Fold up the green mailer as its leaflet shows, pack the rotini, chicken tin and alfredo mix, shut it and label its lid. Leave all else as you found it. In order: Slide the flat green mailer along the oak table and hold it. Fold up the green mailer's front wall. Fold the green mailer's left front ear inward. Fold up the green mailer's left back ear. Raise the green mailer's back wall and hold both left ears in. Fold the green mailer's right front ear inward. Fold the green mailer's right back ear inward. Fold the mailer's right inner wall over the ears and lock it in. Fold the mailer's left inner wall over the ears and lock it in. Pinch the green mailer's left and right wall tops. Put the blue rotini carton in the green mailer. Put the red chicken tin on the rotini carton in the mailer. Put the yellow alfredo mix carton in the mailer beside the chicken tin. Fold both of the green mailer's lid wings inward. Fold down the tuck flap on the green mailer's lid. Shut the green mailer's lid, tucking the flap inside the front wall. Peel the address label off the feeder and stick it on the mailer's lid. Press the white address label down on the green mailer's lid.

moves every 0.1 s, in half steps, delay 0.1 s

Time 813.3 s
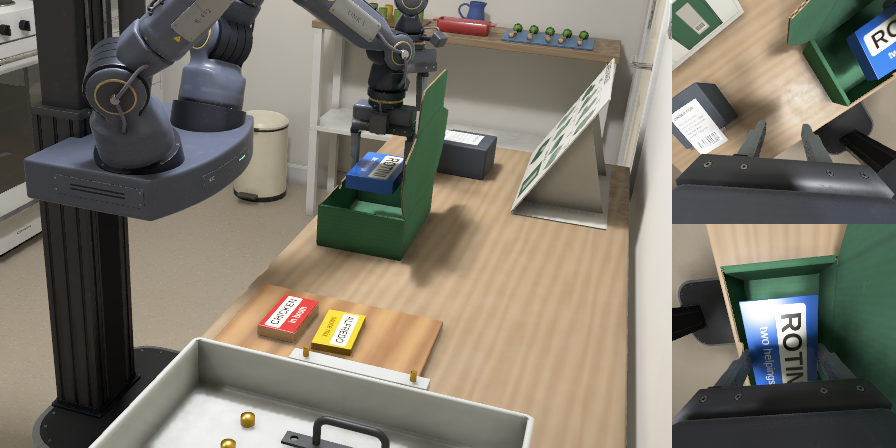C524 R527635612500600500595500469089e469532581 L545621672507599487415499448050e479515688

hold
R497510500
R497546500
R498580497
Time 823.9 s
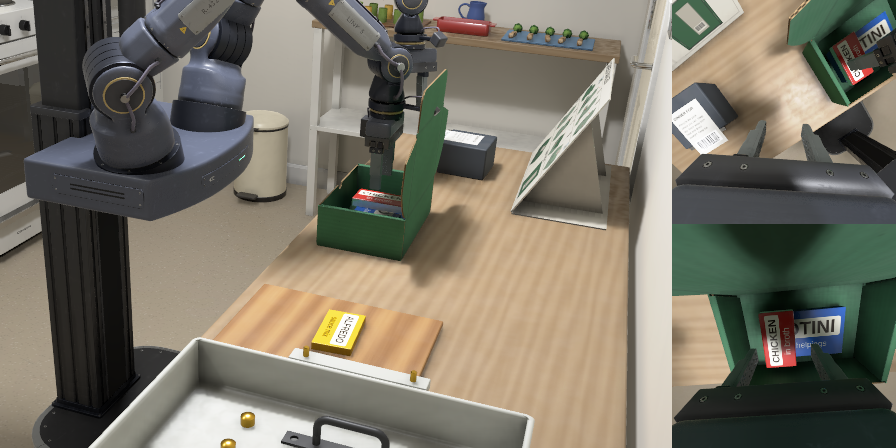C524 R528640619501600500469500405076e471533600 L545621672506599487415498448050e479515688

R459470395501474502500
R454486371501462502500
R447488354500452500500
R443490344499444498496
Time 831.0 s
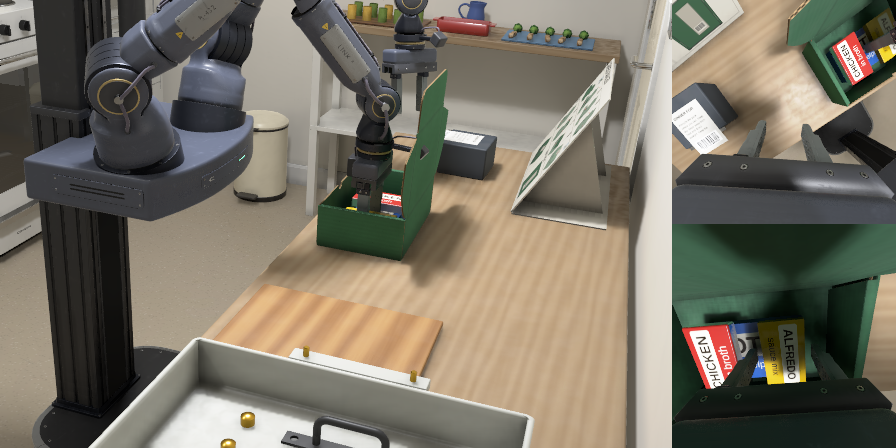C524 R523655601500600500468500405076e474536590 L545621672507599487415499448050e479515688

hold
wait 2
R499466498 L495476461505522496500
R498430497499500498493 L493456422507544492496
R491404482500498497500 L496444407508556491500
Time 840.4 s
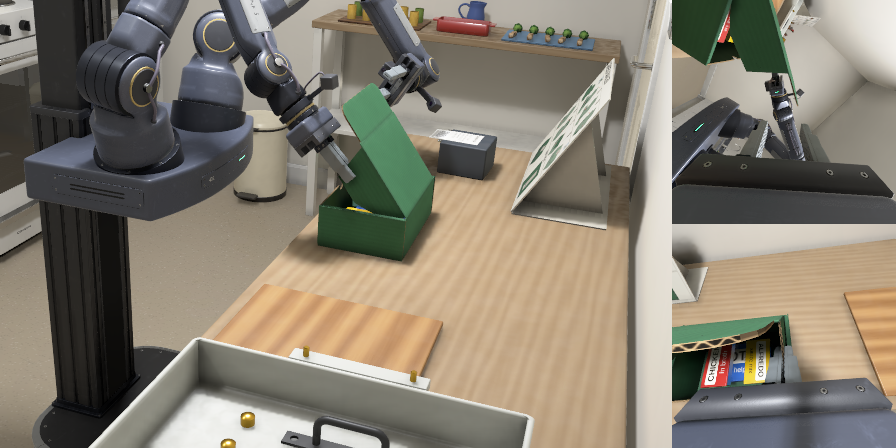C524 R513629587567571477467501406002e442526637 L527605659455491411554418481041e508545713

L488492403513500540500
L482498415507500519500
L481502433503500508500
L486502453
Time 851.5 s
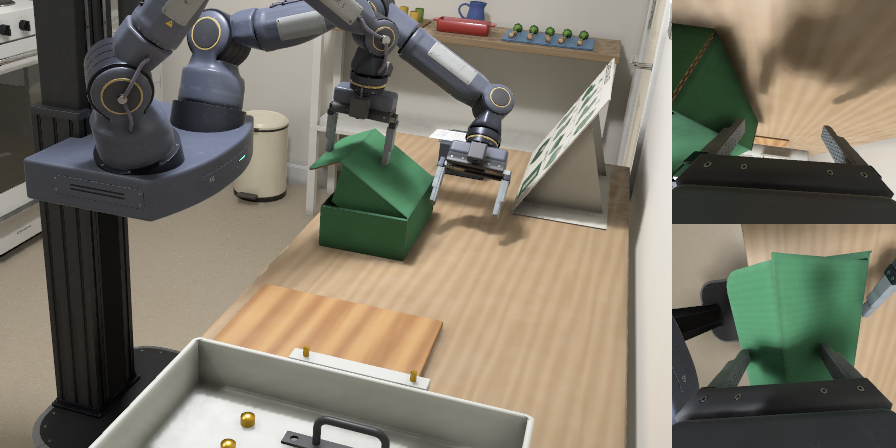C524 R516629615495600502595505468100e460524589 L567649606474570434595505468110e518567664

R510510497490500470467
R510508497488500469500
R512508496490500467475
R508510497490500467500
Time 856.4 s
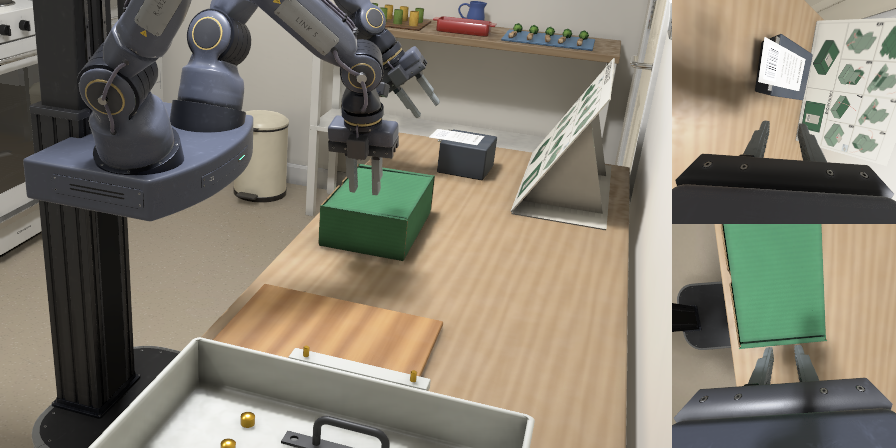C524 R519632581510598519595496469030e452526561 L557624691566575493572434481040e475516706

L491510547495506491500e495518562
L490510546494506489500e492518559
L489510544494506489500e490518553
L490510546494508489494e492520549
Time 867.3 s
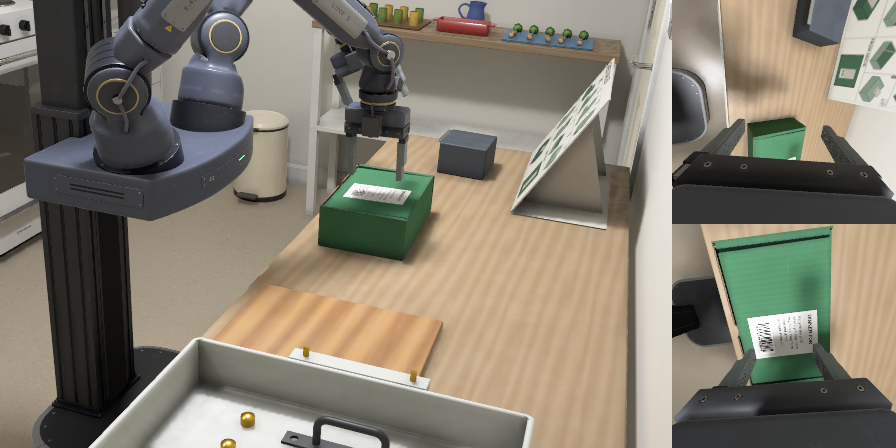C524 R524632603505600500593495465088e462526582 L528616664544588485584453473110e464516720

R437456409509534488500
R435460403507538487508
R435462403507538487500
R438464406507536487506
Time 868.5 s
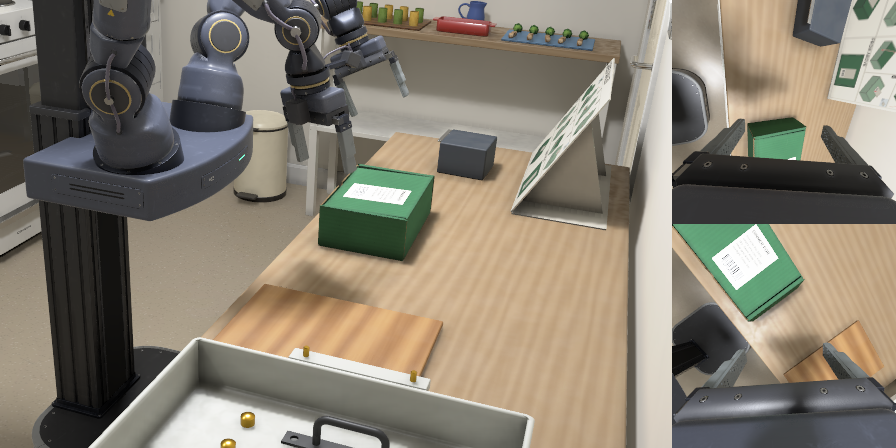C524 R501616567523597503565487425110e424512566 L528616664544588485584453473110e464516720

hold
hold
hold
hold
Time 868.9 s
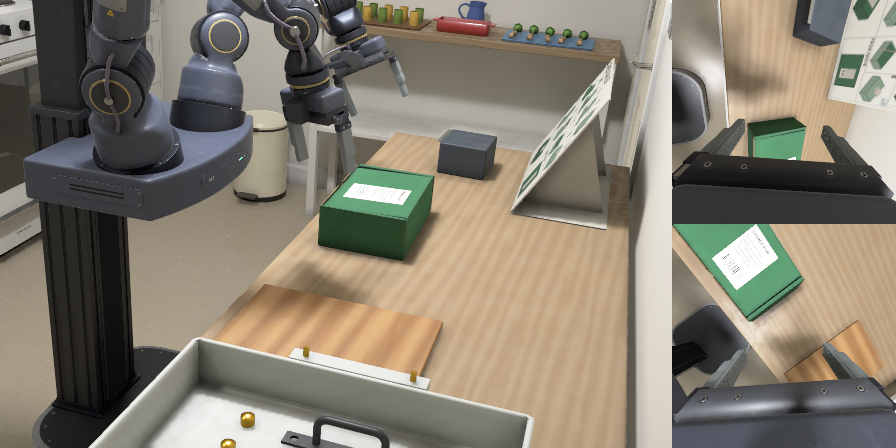C524 R501616567523597503565487425110e424512566 L528616664544588485584453473110e464516720

hold
hold
hold
hold
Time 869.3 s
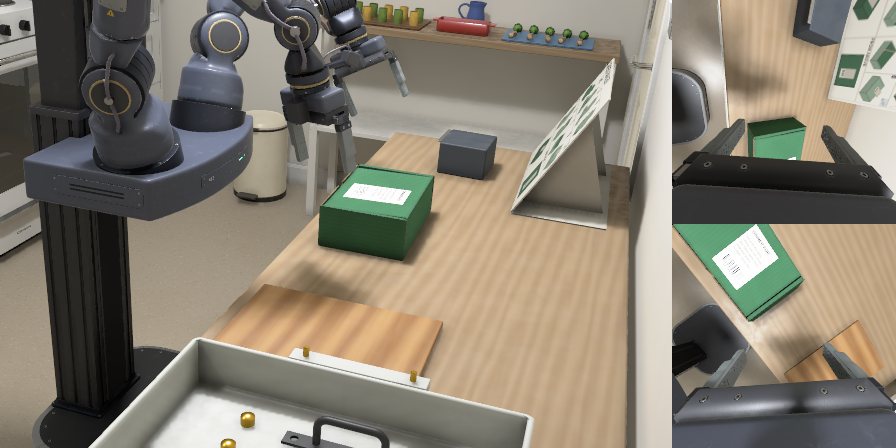C524 R501616567523597503565487425110e424512566 L528616664544588485584453473110e464516720

done
